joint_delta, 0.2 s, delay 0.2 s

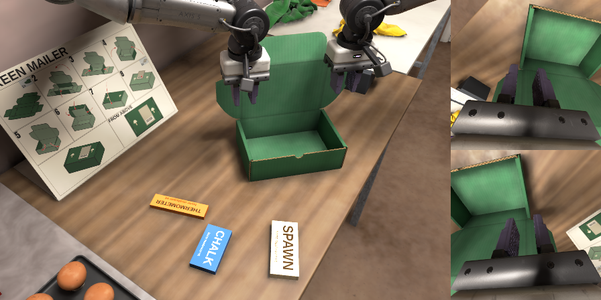R joints 43 40 -107 118 32 -72 -82, 236 -152 1001, 0 0 -100, -8 -100 0, 26. L joints 54 25 -118 112 39 -69 -79, 255 80 1001, 0 0 -100, -8 -100 0, 26. Torso joints 675. Base. Camera 882 -359 1476, -71 18 -69, 26 97 -1

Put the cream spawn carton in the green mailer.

R501500500500501500499500 L501500500500501500499500 B541452525
